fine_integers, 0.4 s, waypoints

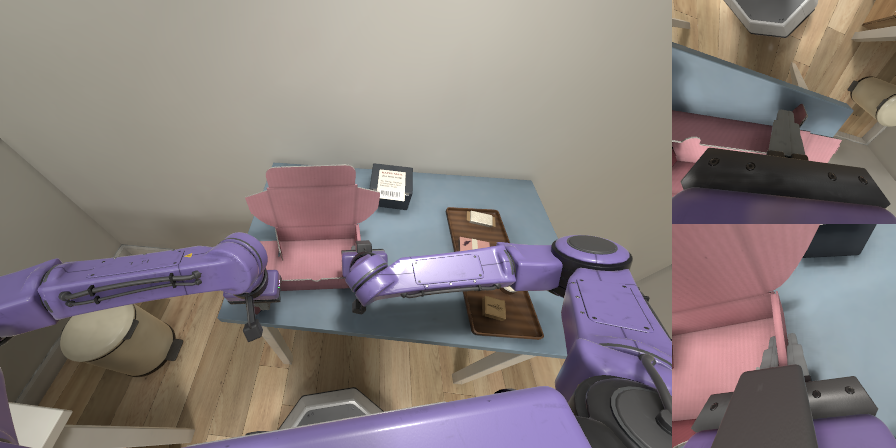R 475 -118 35, 71 -7 -71, -9 -100 0, 13. L 368 111 50, 8 0 -100, 9 100 0, 0. Base. Head -8 53. Camera 124 -12 634, 60 -8 -80, -14 -99 0
47459,-11821,3452,28646,-1342,11894,1314,36846,11088,5044,1372,30535,-11,0,0,0,0,-1389,9258

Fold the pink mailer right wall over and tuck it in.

47448,-11760,3464,28643,-1353,11908,38,43428,13887,3676,1421,30534,-40,0,26,0,1,-1386,9257
